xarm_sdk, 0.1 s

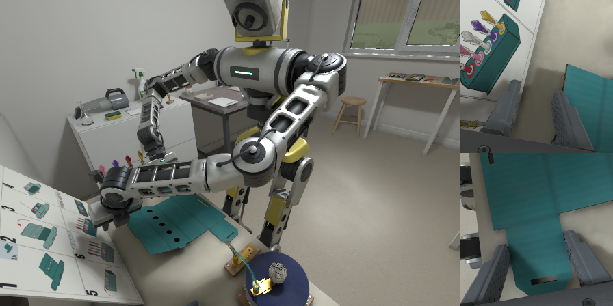R 344 -155 795, -1 48 -88, 100 2 0, 59. L 565 -75 845, 15 -51 -84, -99 -2 -16, 34. Base. Camera 601 463 1294, -58 -64 -50, -72 69 -4
right.set_servo_cartesian([344.2, -154.8, 795.5, -179.7, -28.7, 90.7])
right.set_gripper_position(456)
left.set_servo_cartesian([565.0, -74.6, 844.6, -169.4, -30.7, -94.3])
left.set_gripper_position(263)
base.move(0.0, 0.0, 0.0)

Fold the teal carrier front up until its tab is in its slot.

right.set_servo_cartesian([349.3, -154.9, 794.4, -180.0, -28.9, 89.9])
right.set_gripper_position(384)
left.set_servo_cartesian([556.9, -79.7, 840.6, -170.7, -30.7, -94.6])
left.set_gripper_position(573)
base.move(-0.1, 0.0, 0.0)
